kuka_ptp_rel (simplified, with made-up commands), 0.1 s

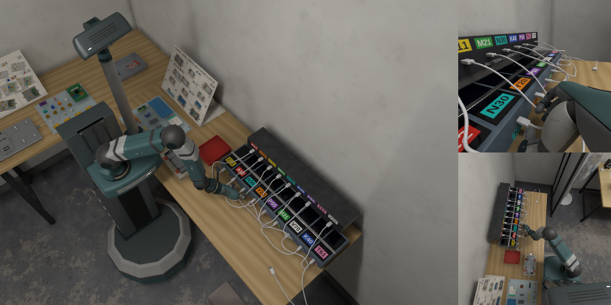R joints -46 57 116 -48 57, 428 437 38, -5 68 -73, 100 7 0, 18, tips 17 24 107, 17 70 108, 7 44 75. Torso joints 711. Base. Camera 1127 -161 1703, -45 35 -82, 64 76 -3

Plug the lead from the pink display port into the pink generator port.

PTP_REL {A1 0.78, A2 -2.38, A3 1.93, A4 0.65, A5 -0.93}
GRIP(18.2)
